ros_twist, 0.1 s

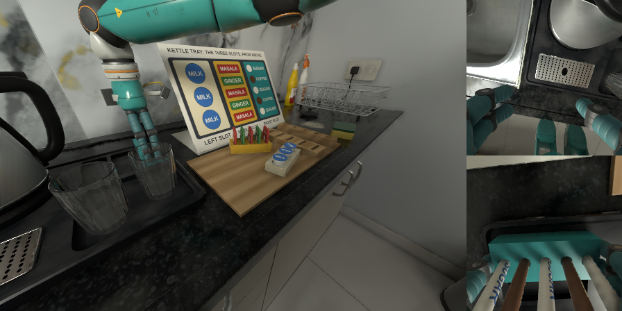R 592 -100 43, 0 -1 -100, -100 0 0, 104, tips 0 -60 147, 12 62 147, -12 62 147. L 410 207 219, 1 -1 -100, 19 -98 1, 70, tips 0 44 146, 12 -42 147, -12 -42 147. Base. Head -38 30. Camera 179 -56 214, 68 -53 -50, -62 -79 0

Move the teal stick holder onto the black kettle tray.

right_twist: {linear: {x: 0.006, y: 0.002, z: -0.027}, angular: {x: 0.00, y: 0.00, z: 0.00}}
right_gripper: {position: 0.089}
right_thumb: {thumb_x: 0.000, thumb_y: 0.000, thumb_z: 0.000}
right_index: {index_x: 0.000, index_y: 0.000, index_z: 0.000}
right_middle: {middle_x: 0.000, middle_y: 0.000, middle_z: 0.000}
left_twist: {linear: {x: 0.000, y: 0.000, z: 0.000}, angular: {x: 0.00, y: 0.00, z: 0.00}}
left_gripper: {position: 0.070}
left_thumb: {thumb_x: 0.000, thumb_y: 0.000, thumb_z: 0.000}
left_index: {index_x: 0.000, index_y: 0.000, index_z: 0.000}
left_middle: {middle_x: 0.000, middle_y: 0.000, middle_z: 0.000}
cmd_vel: {linear: {x: 0.000, y: 0.000}, angular: {z: 0.00}}
head: {pan: 0.00, tilt: 0.00}
